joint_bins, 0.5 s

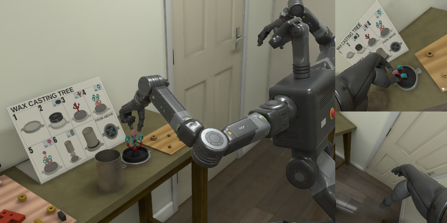R joints 156 79 -91 115 -78 105 -143, 345 -366 282, 0 0 -100, 100 0 0, 96, tips 15 -12 123, 21 106 124, 4 106 125, -13 107 122, -28 104 102. L joints 90 82 -56 97 82 -80 15, 489 484 137, 0 0 -100, -100 -3 0, 10, tips 15 -29 125, 15 -66 126, 6 -43 74, -10 -40 66, -22 -39 60. Torso joints 192. Base. Camera -438 1416 787, 58 -70 -41, -78 -62 -4

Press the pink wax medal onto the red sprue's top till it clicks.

128 128 128 128 128 128 128 255 128 128 128 128 128 128 128 128 128 128 128 128 128 128 128 133 128 109 127 127 142 129 25 128 128 128 128 128 128 128 128 128 128 128 128 128 128 128 128 128 128 128
